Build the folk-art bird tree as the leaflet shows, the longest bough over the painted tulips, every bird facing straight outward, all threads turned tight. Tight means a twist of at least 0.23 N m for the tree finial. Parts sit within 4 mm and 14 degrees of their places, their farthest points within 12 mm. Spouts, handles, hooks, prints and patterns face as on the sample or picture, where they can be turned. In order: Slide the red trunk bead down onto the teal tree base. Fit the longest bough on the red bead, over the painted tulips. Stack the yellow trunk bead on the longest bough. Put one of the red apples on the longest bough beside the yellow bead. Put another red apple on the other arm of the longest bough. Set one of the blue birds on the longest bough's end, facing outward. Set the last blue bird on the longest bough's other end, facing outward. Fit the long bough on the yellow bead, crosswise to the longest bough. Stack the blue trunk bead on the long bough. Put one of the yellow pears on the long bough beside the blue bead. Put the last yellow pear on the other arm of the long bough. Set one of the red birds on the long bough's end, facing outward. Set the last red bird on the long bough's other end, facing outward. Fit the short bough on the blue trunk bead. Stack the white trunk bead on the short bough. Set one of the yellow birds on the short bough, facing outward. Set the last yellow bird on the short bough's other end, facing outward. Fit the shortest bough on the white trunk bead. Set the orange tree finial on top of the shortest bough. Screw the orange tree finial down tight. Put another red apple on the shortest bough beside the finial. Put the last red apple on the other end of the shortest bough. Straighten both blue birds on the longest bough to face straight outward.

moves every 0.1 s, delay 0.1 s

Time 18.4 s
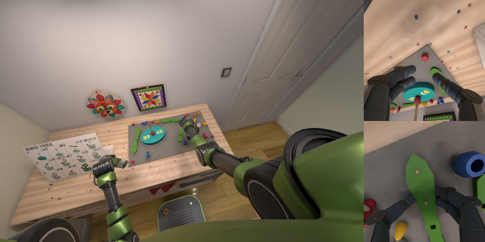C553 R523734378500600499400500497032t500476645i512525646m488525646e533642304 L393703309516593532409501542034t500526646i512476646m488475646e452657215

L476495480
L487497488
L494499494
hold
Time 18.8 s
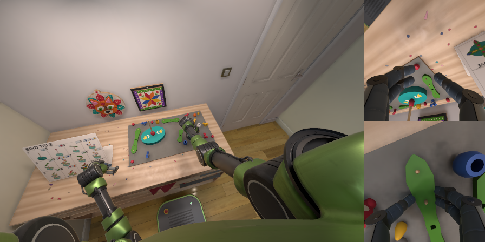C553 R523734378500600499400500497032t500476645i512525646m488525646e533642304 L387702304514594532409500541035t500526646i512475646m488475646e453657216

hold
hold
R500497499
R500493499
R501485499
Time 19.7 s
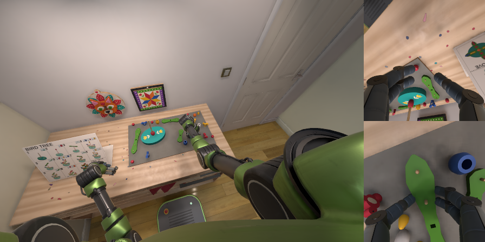C553 R523725379500600500400500494032t500476645i512525646m488525646e535645299 L386702304514594531409500541035t500526646i512475646m488475646e453657216

R504425516500462501500
R504429517501453500500
R505435517501449500500
R504439516501448499500
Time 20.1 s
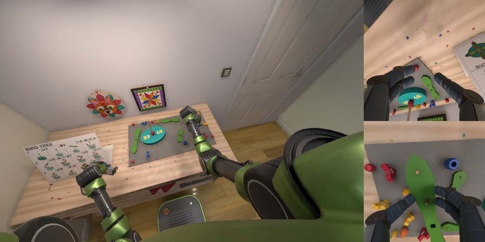C553 R524701385499600500411499455032t500476645i512525646m488525646e537648294 L386702304514594532409500541035t500526646i512475646m488475646e453657216

R505440516501448499500
R504438517501448499500
R505436517500449500500
R504434518500455500500
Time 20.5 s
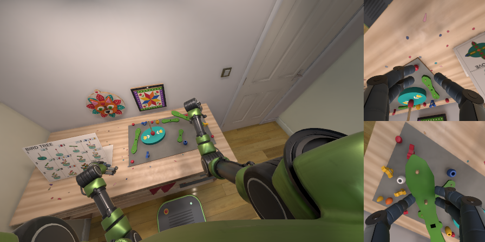C553 R525679391500600499457500410032t500476645i512525646m488525646e540648295 L386702304514594532409500541035t500526646i512475646m488475646e453657216

R505437517500463500500
R504449514501476500500
R503463509501486500500
R502477505
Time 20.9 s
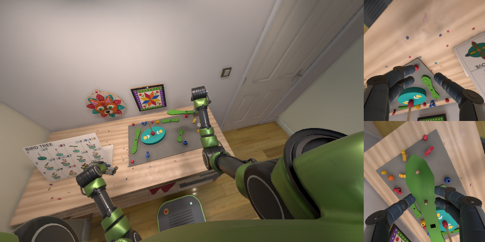C553 R526661396500600500490500401032t500476645i512525646m488525646e540644303 L386702304514594532409500541035t500526646i512475646m488475646e453657216

R501486502
hold
hold
hold
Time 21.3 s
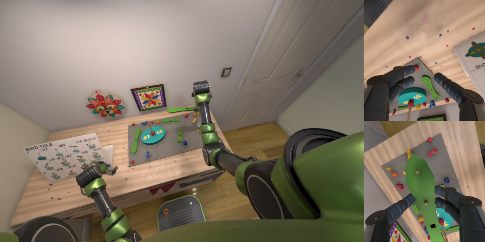C553 R526658397500600500491500400032t500476645i512525646m488525646e540643304 L386702304514594532409500541035t500526646i512475646m488475646e453657216

hold
B500500504
B500500515
B500500531
Rt500521492i500481493 B500500547
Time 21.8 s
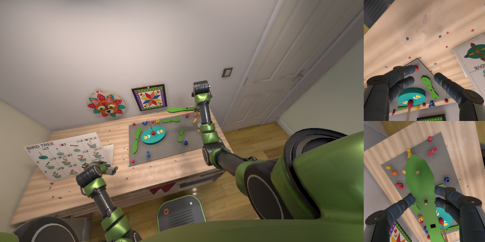C553 R526658397500600500491500400032t500476645i512525646m488525646e540643304 L386702304514594531409500541035t500526646i512475646m488475646e453657216

B500500560
B500500569
B500500573
B500500572
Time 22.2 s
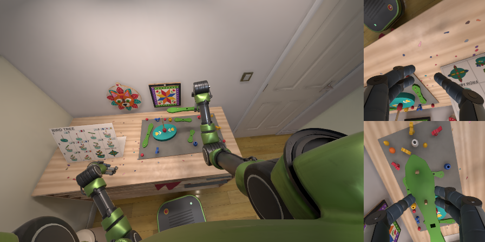C553 R526658397500600500491500400032t500476645i512525646m488525646e541643304 L386702304514594531409500541035t500526646i512475646m488475646e453657216

B500500566
B500500557
B500500544
R502499499500500501500 B500500529
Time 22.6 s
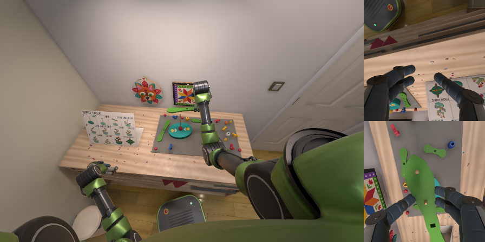C553 R526658397501600500491500400032t500476645i512525646m488525646e541643305 L386702304514594532409500541035t500526646i512475646m488475646e454657216

hold
hold
hold
hold
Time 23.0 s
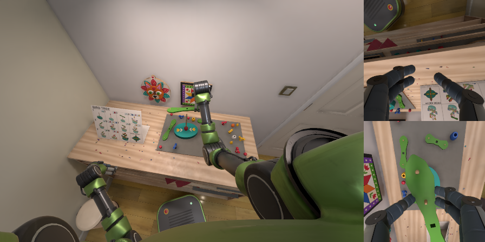C553 R527658397500600500491500400032t500476645i512525646m488525646e541643305 L386702304514594532409500541035t500526646i512475646m488475646e453657216

hold
hold
R499505499
R499512499
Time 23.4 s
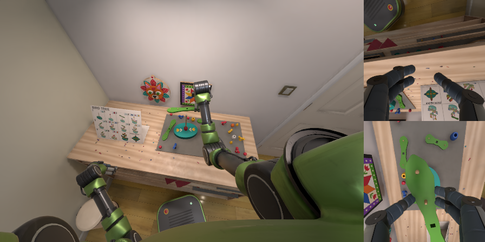C553 R526658397500600500491500400032t500476645i512525646m488525646e541643304 L386702304514594532409500541035t500526646i512475646m488475646e453657216

R498521499
R498525499500500499500
R498522499
R499516499
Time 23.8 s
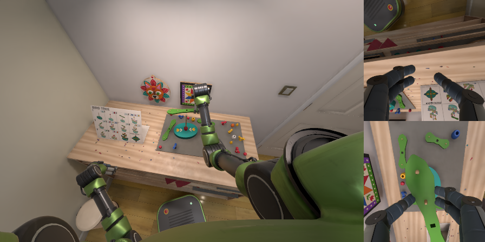C553 R526666397501600500491500400032t500476645i512525646m488525646e541644302 L386702304514594532409500541035t500526646i512475646m488475646e453657216

hold
hold
Rt500521493m500481493
hold
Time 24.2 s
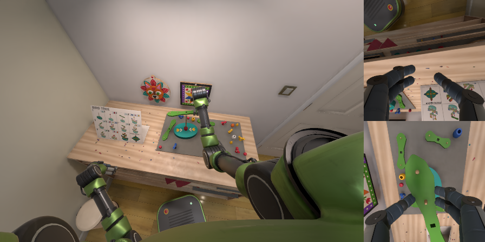C553 R526668397501600500491500400032t500476645i512525646m488525646e541645301 L386702304514594532409500541035t500526646i512475646m488475646e453657216

hold
R502503499499499503500
R502506499499499506500
R502509499
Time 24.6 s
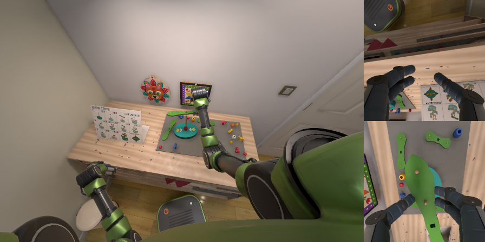C553 R526669397499600499492499400032t500475645i512524646m488525646e541645301 L386702304514594532409500541035t500526646i512475646m488475646e453657216

R501510499
R501511499
R501512499
R501513499
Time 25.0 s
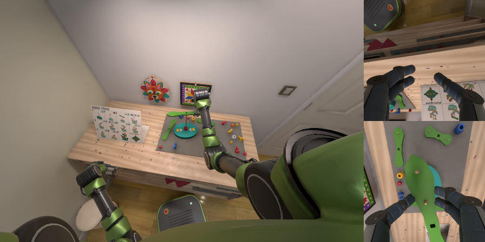C553 R526673397496600499492498400032t500475645i512524646m488524646e542646300 L386702304514594532409500541035t500526646i512475646m488475646e453657216

R500514499
R500514499
R500514498
R501518499
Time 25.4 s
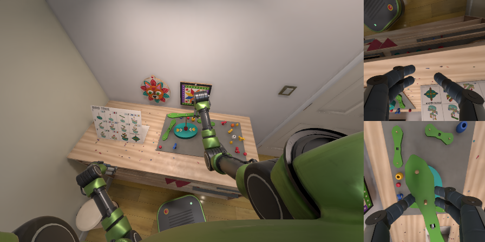C553 R526677397496600499492498400032t500475645i512524646m488524646e542646299 L386702304514594532409500541035t500526646i512475646m488475646e453657216

R501523499
R501532499
R500540498
R500548498
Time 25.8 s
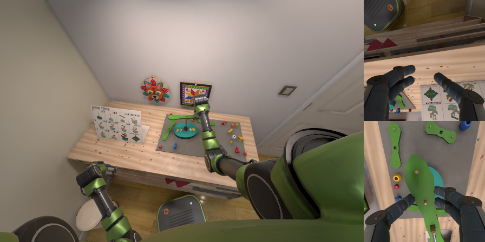C553 R526685397496600499492498400032t500475645i512524646m488524646e543647297 L386702304514594532409500541035t500526646i512475646m488475646e453657216

R500553498
R500553499
R501550499
R501543499
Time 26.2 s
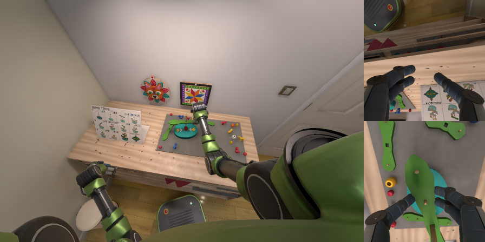C553 R526704397496600498492498400032t500475645i512524646m488524646e543648295 L386702304514594532409500541035t500526646i512475646m488475646e453657216

R501535499
R500526499
R500518499
R500510499
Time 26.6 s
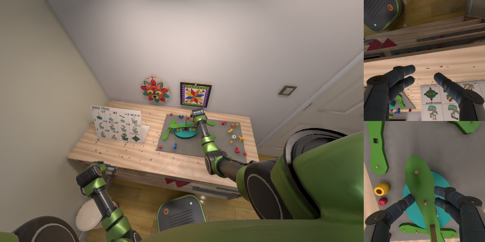C553 R526715397496600499492498400032t500475645i512524646m488524646e543648296 L386702304514594532409500541035t500526646i512475646m488475646e453657216

hold
hold
hold
Rt500516495i500486496m500486496
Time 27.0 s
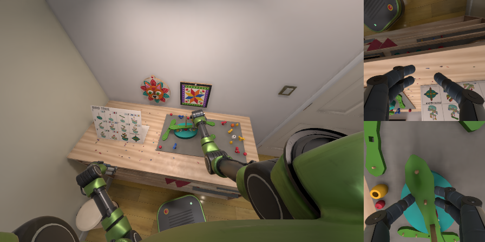C553 R526716397496600499492499400032t500475645i512524646m488524646e543648296 L386702304514594532409500541035t500526646i512475646m488475646e453657216

R501498499t500506499i500495499m500495499
R501497499t500499500i500501500m500501500
Rt500498500i500502500m500502500
R500497499t500497500i500503500m500503500
R500497499t500496500i500504500m500504500
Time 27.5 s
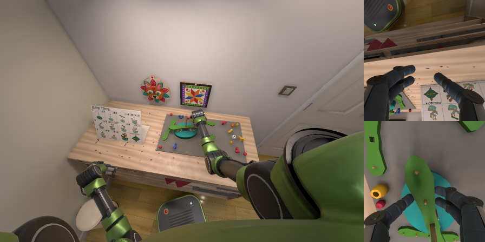C553 R526715397496600499492498400037t500472645i512527646m488527646e543648296 L386702304514594532409500541035t500526646i512475646m488475646e453657216

R500497499t500492500i500508500m500507500
R500495499
R501485499
R501473502500501502500
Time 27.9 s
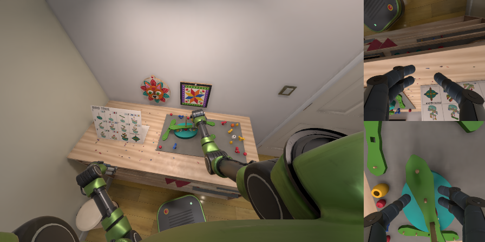C553 R526714397496600499492499400051t500465645i512534646m488533646e543648296 L386702304514594532409500541035t500526646i512475646m488475646e453657216

R502455511502505510500
R504442522505511520500m500501500
R505434531507516532500
R507434536508519538500t500503500i500497500m500497500
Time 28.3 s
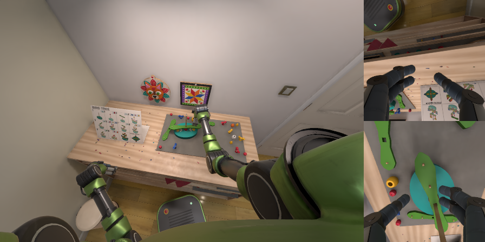C553 R526698403478598504483500401052t500465645i512534646m488534646e546647298 L386702304514594532409500541035t500526646i512475646m488475646e453657216

R507432540506516535500t500506499i500496500m500496500
R506430543504512526500t500503500i500498500m500497500
R504429544502507515500t500507499i500495500m500495499
R502435541t500499500i500499500m500499500
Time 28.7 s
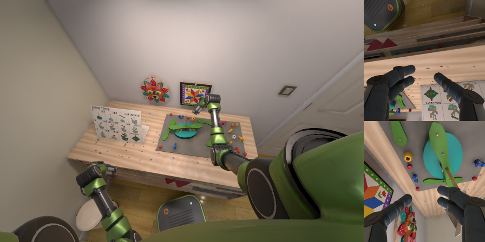C553 R527675417449585515468497405044t500469645i512531646m488530646e550642307 L386702304514594532409500541035t500526646i512475646m488475646e453657216

R501448532
R501462522t500497501m500502501
R501477512
R501486506
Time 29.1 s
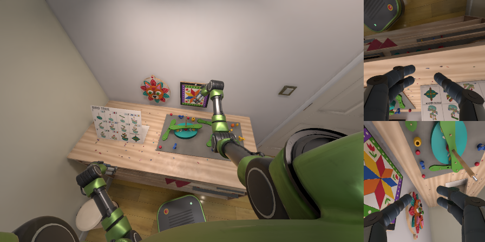C553 R528660426448584515467496406046t500468646i512530646m488531647e551634317 L386702304514594532409500541035t500526646i512475646m488475646e453657216

hold
hold
hold
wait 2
R500501499 L500499499
